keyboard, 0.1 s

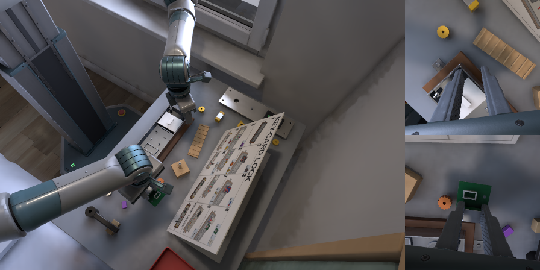R -131 800 198, 0 100 0, -60 0 -80, 27. L -18 767 466, 12 99 5, 41 0 -91, 30. Base. Camera 852, 5 89 45, 100 -5 0

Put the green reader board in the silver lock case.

R> r9 w27 x9 L> d18 r1 e10
